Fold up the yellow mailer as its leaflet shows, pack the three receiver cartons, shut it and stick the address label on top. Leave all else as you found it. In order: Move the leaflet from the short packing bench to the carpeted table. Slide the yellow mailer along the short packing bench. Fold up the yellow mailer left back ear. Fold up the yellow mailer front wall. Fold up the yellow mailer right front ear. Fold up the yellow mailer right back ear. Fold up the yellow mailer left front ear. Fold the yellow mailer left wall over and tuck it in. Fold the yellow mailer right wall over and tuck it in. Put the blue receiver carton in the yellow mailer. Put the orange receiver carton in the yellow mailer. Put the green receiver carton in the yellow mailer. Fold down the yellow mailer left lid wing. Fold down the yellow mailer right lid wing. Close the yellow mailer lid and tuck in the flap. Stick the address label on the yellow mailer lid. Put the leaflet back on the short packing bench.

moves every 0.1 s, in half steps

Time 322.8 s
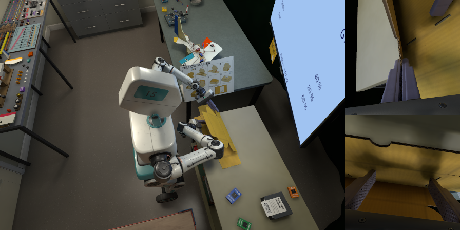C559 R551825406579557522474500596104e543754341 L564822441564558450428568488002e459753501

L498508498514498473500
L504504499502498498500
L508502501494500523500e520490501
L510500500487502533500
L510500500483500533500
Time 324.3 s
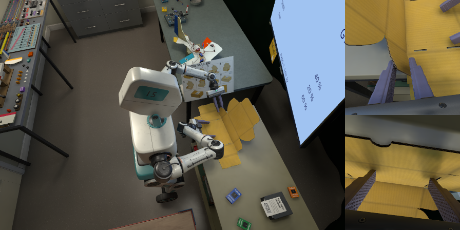C559 R551825406579557522474500596104e543754341 L571820442525567430406499466026e480755495

L513492520494500525500
L501478530496500515500
L494470535497500509500
L493472534497500509500
L497484521
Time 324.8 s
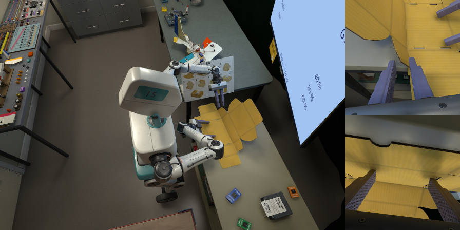C559 R551825406579557522474500596104e543754341 L570814450516567427407486467026e487753492

hold
hold
hold
L522516513500492490484
L540526522499486480474
L541528518497486480500
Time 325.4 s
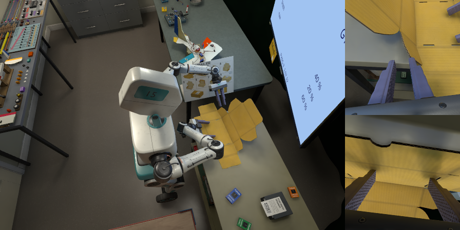C559 R551825406579557522474500596104e543754341 L575817453527564428408494461026e486755492

L535524504497488484500e496512499
L527520481498492490500
L513514466501496496500
L476504465506500501500
L443494475511500504500
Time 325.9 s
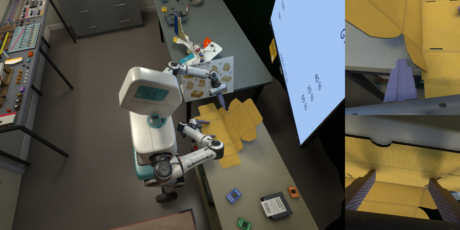C559 R551825406579557522474500596104e543754341 L576820447533564431410500457000e483756493

L433494475513500506500
L438502466516500510500
L451502451514500510500
L464498441509500507500
L485498436505498503500
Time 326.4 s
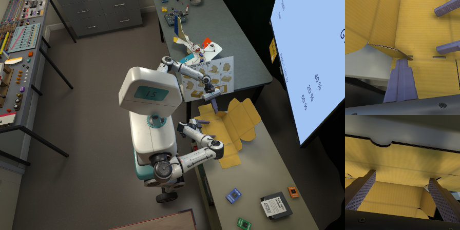C559 R551825406579557522474500596104e543754341 L562819435530574440410500456000e473749499

L507498434502494502500
L528504437500490502500
L546512446498486502500e551502479
L556526460498482500500e551504477
L559532476500482500500
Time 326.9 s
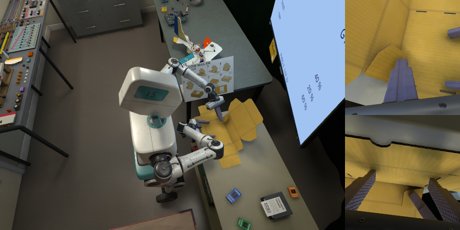C559 R551825406579557522474500596104e543754341 L572822420537574444417500445000e483749494

L539524490500488500500
L512506500
L477490510500508500500
L451478522500518500500
L449476537498518500500
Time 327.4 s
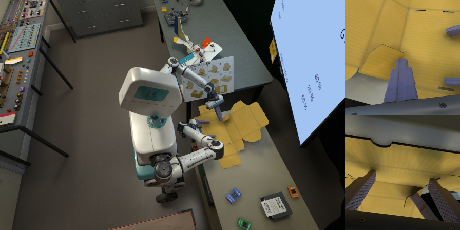C559 R551825406579557522474500596104e543754341 L568820423535574443414500448000e483749495

L463482547498516500500
L482484564500514500500
R495522493497500509497 L492484572500514502500
R483496481500504512500e507480495 L464492538503522504500
R470470466502510514489e510458498 L434502493505528503500
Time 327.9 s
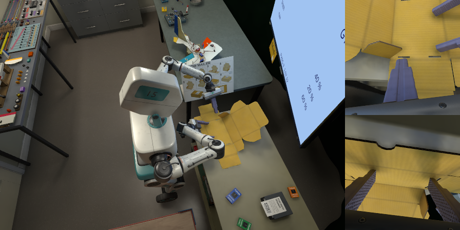C559 R548823404577561520476499597104e544752341 L559816436524575439407500464000e474748499

R474462468505520515500e506462501 L438502468504524501500
R479480473507528519481e504472501 L463500461504514501500
R486496478508530521500e502478502 L495500442502508502500
R489500480507530519491e502486500 L516498422
R489502480509530519500e503498493 L529498418501500506500
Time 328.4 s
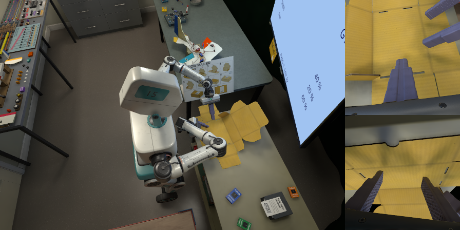C559 R543819397569572506502490599076e545745341 L554816420517577438404499473000e477747498

R487502480509530519493e504506489 L536506425504500512500
R487502482507530519500e505498491 L548516433507502519500
R487502482507530519492e505492491 L553524443510502525500
R487500482509530519500e506494487 L538532461509500519500
R485500482509530519491e508494485 L519538481506500509500
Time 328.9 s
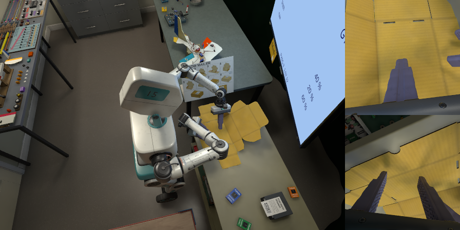C559 R540819392555583495532484593053e546744338 L565822405502583444405485474000e501749483

R483500485507530519500e507500483 L505538495
R485500484507530519493e507496483 L502532500
R485500484509530519500e509496478 L500530502
R485500484509530519491e510508472 L500534500500498500500
R487502484508530521500 L500536502
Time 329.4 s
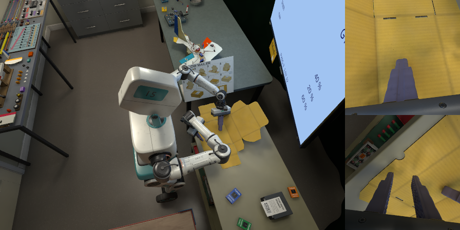C559 R535819387537592489560486579036e548744332 L566826405502582443405484474000e502752480

R488504486508530521492
R488502486507530519500
R488500486509530519492
R488500488509530519500
R488500488508528521492 L500536500
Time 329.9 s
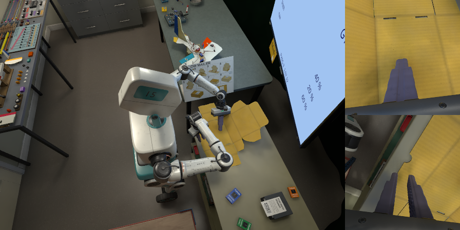C559 R530819384516598489582493557013e550749323 L566826405502582443405484474000e502752481

R488498488508528521500
R488498488509530519495
R488500488509530519500
R488504488507528519495
R492518491505524517500
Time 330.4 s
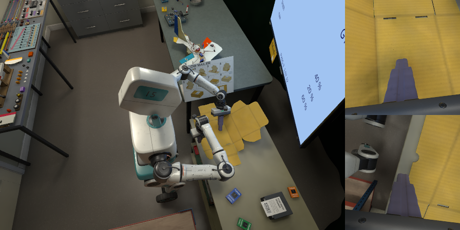C559 R526819380496600496594505533000e551753312 L566826405502582443405484474000e502752481

R495532495504518513500
R500526498503510508500
hold
hold
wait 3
R508502501
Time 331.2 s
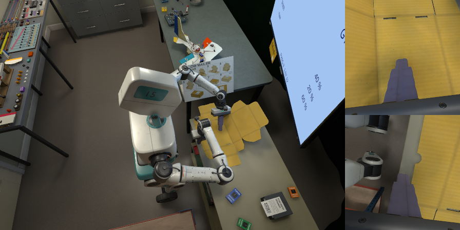C559 R525823380492600498596509527000e550757308 L566826405502582443405484474000e502752481

hold
hold
hold
R504514499
R506524499500502500500
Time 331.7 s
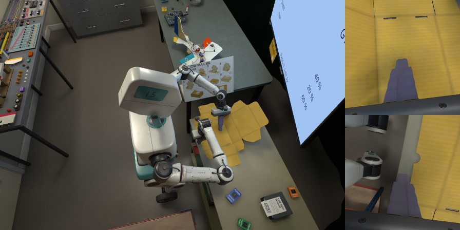C559 R526824380492600498596509527000e550757308 L566826405502582443405484474000e502752480

R506526499
R506524501
R513516504
R519506505
R528506508
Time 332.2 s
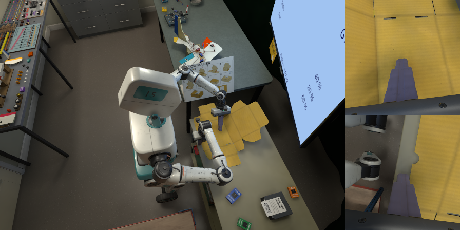C559 R527828380491600498596509526000e549759308 L566826405502582443405484474000e502752480

R528504508
R528494508
R524484508
R519476507
R520474509
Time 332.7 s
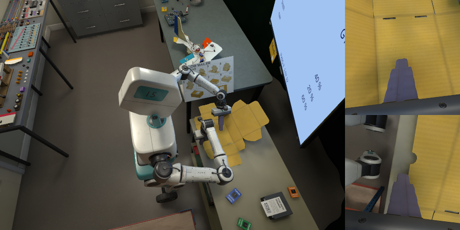C559 R530825380490599497596511526000e550757308 L567826405503582443405485473000e502752481

R524476510
R528474512
R541464516
R556456521
R569464525
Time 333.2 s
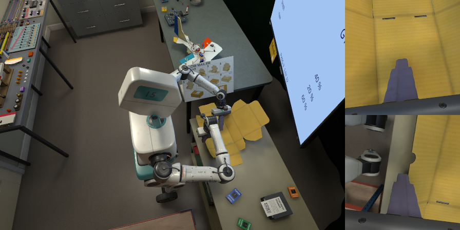C559 R535816381489599496596511526000e551752309 L567826405504582443405486472000e502752481

R577480526
R581502527
R575522522
R563530516
R553536514
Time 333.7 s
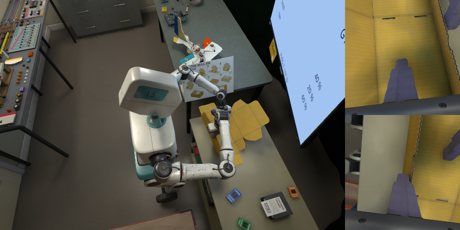C559 R552815387491600498596510526000e551750314 L567826405504582443405486472000e502752481

R534530507
R512514500
R503498493502500500500
R500488486506500499500
R487482468514502498500
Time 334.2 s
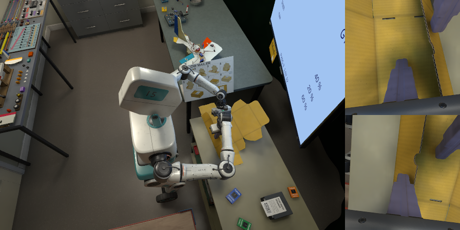C559 R555816386491600500596508526000e551751312 L567826405504582443405486472000e502752481

R469482448520502499500
R461496425522502500500
R465512412522502500500
R473528407522500500500
R482534414518500501500
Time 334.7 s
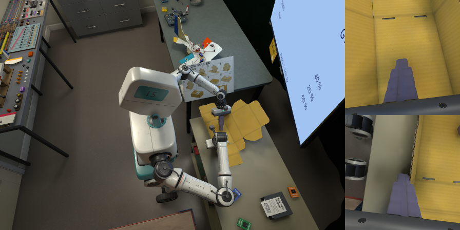C559 R546817367494598521597501526000e544755278 L567826405504582443405486472000e502752481

R491524445510500500500
hold
hold
hold
R499520496498498502500
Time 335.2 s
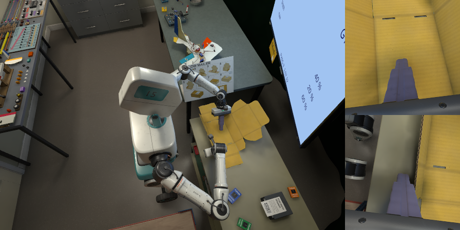C559 R544820360494596526597499526000e539756268 L567826405504582443405486472000e502752481

R503532491498496502500
R530516487498496502500
R563490488
R579484501
R578490520
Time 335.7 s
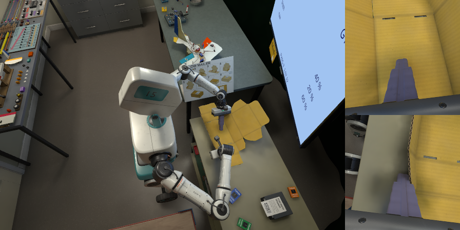C559 R555821358492597524596501529000e540756269 L567826405504582443405486472000e502752481

R566494542
R550496557
R525496567
R501496571
R477500567
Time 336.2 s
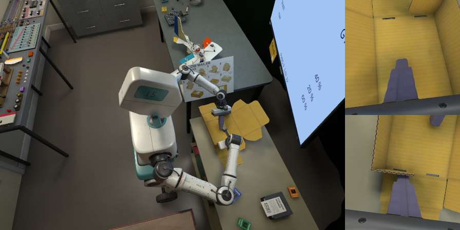C559 R564819373492597524596501528000e547756285 L567826405504582443405486472000e502752481

R457506558
R442516542
R437526525
R459520511
R492506501
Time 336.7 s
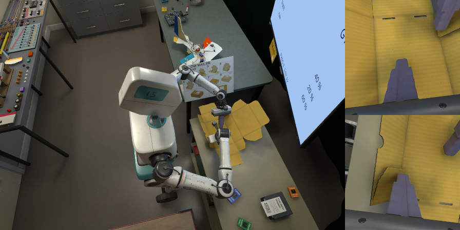C559 R551822382493597524596500528000e548759292 L567826405504582443405486472000e502752481

R527494493
R556484481
R561484466
R551490453
R534492438
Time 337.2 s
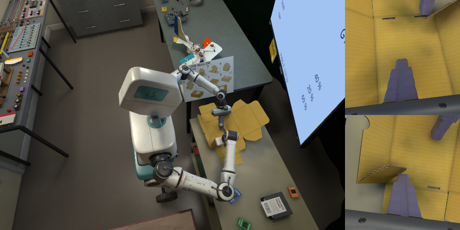C559 R562819375492597524596501528000e547756287 L567826405504582443405486472000e502752481

R525492429502500502500
R530496448513504504500
R542502475525508506500
R550504486532510507500
R553502487534510509500
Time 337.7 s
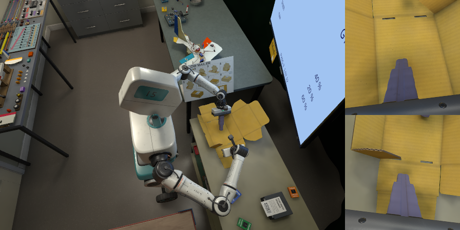C559 R571818364490591540597500524000e540758272 L567826405504582443405486472000e502752481

R553500487536510508500
R553500487534510507500
R553500487534510507500
R555502487534510507500
R559506488532508507500
